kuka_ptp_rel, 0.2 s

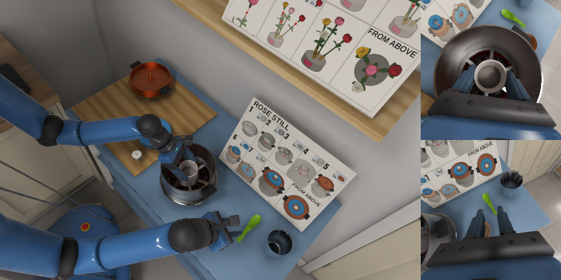R joints 18 9 106 14 -73 162, 612 -340 185, 69 1 -72, 1 -100 0, 30. L joints -26 17 89 12 -73 160, 578 -77 131, 40 -41 -82, -72 -69 0, 67. Torso joints 754. Base. Camera 389 -522 1050, 28 47 -83, 90 -42 6

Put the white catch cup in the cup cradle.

L: PTP_REL {A1 -0.02, A2 -0.29, A3 -1.17, A4 0.08, A5 1.43, A6 -0.30}
L: GRIP(56.9)
